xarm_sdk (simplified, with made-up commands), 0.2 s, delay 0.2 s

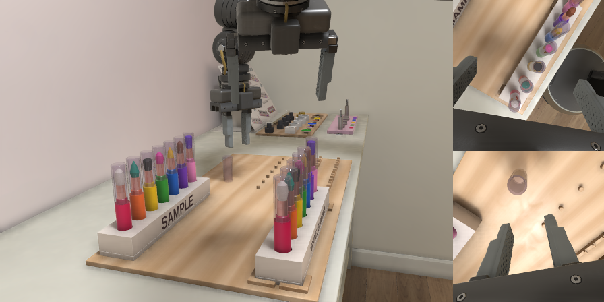R 569 -253 116, -1 0 -100, -73 -68 0, 36. L 456 77 259, 7 -42 -91, -98 -17 0, 110. Base. Camera 424 650 315, 18 -95 -24, -98 -18 -4
right.set_servo_cartesian([568.7, -252.5, 116.1, 179.8, 0.4, -46.9])
right.set_gripper_position(278)
left.set_servo_cartesian([456.0, 77.2, 259.2, 180.0, -25.2, -80.0])
left.set_gripper_position(848)
base.move(0.0, 0.0, 0.0)

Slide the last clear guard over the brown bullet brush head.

right.set_servo_cartesian([599.1, -278.0, 99.2, 180.2, 0.1, -49.9])
left.set_servo_cartesian([455.9, 77.5, 259.2, 180.0, -25.2, -80.0])
